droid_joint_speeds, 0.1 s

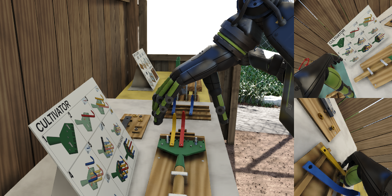R joints 106 72 -121 97 48 -50 36, 533 -491 26, 4 -42 -91, 100 2 4, 10, tips 16 29 124, 16 65 125, 6 44 74, -10 41 66, -22 39 60. L joints 96 73 -52 118 86 -101 41, 403 327 273, 0 0 -100, -100 0 0, 96, tips 15 12 123, 21 -106 124, 4 -106 125, -13 -107 122, -28 -104 102. Torso joints 327. Base. Camera 406 814 451, 16 -95 -28, -99 -16 -1

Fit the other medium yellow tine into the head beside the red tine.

[0.00, 0.00, 0.00, 0.00, 0.00, 0.00, 0.00, 0.89, 0.000, 0.000, 0.000, 0.000, 0.000, 0.000, 0.000, 0.000, 0.000, 0.000, 0.000, 0.000, 0.000, 0.000, 0.000, 0.00, 0.00, 0.00, 0.00, 0.00, 0.00, 0.00, 0.00, 0.000, 0.000, 0.000, 0.000, 0.000, 0.000, 0.000, 0.000, 0.000, 0.000, 0.000, 0.000, 0.000, 0.000, 0.000, 0.000, 0.000, 0.000, 0.00]
